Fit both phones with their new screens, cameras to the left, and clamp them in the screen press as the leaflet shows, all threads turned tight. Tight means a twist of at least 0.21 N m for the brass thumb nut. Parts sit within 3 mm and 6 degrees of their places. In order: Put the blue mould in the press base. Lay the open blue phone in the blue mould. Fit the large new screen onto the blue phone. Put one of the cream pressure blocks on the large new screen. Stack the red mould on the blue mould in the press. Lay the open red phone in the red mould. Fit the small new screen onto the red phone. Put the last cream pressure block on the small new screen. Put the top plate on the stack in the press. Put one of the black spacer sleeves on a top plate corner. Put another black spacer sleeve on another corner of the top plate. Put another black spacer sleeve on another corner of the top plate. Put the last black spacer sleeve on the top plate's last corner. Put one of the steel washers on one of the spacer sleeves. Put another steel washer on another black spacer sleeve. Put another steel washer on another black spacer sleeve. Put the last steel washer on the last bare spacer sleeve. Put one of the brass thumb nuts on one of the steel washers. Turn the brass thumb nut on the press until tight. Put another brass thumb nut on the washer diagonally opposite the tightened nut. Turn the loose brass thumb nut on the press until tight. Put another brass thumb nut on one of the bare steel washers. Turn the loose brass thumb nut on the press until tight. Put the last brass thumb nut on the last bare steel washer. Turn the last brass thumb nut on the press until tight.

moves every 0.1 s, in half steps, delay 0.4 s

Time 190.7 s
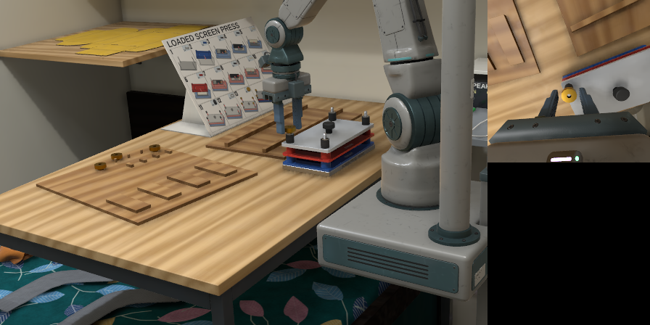C519 R517631681500600500574500567041e565515633

R502500501500392500500
R500500500500390500500
R500500500500390500500
R500500500498392499500
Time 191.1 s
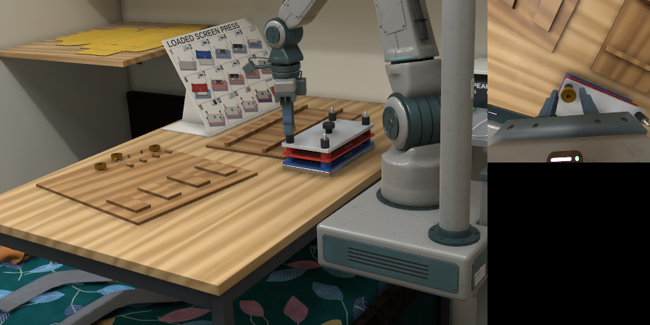C519 R517631680500600500505500600041e566515635

R500500500498392499500
R500500500500392500500
R500500500500398500500
R500500500500434500500
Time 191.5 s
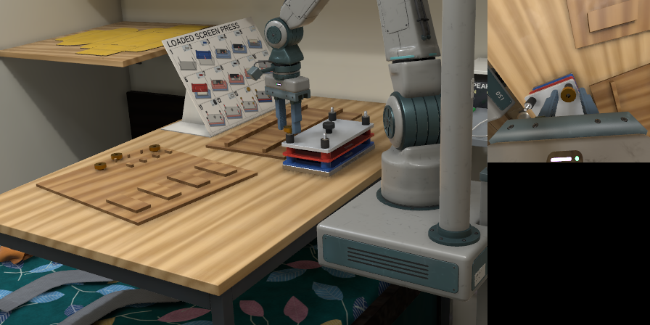C519 R517631681500600500432500574041e568515637

hold
hold
R500500500500500500460
R500500500
